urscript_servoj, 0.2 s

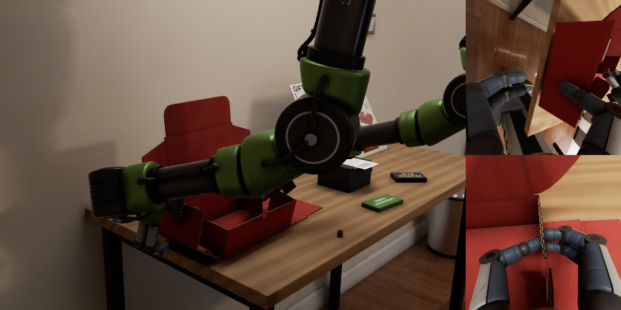R joints -6 -5 76 62 -43 39, 554 -108 42, 72 3 -70, 5 -100 0, 0, tips 0 -7 127, 12 7 129, -12 7 131. L joints 26 2 73 72 -92 64, 486 213 72, 27 -49 -83, 15 -83 54, 47, tips 0 33 129, 12 -31 131, -12 -32 131. Torso joints 777. Base. Camera -264 811 501, 67 -69 -27, -72 -70 1
servoj([-0.1098, -0.0836, 1.3326, 1.0808, -0.7574, 0.6833]) # right
rq_move(255) # right
set_thumb([0.000, -0.007, 0.127]) # right
set_index([0.012, 0.007, 0.129]) # right
set_middle([-0.012, 0.007, 0.131]) # right
servoj([0.4468, 0.0327, 1.2687, 1.2598, -1.6036, 1.1212]) # left
rq_move(160) # left
set_thumb([0.000, 0.033, 0.129]) # left
set_index([0.012, -0.031, 0.131]) # left
set_middle([-0.012, -0.032, 0.131]) # left
set_torso([0.777])
set_base([0.000, 0.000, 0.0000])

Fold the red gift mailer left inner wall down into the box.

servoj([-0.1066, -0.0743, 1.3107, 1.0885, -0.7635, 0.6787]) # right
rq_move(254) # right
set_thumb([0.000, 0.006, 0.120]) # right
set_index([0.012, -0.008, 0.122]) # right
set_middle([-0.012, -0.010, 0.117]) # right
servoj([0.3577, -0.0085, 1.3099, 1.3273, -1.5138, 1.1604]) # left
rq_move(159) # left
set_thumb([0.000, 0.033, 0.130]) # left
set_base([0.000, 0.000, -0.0003])
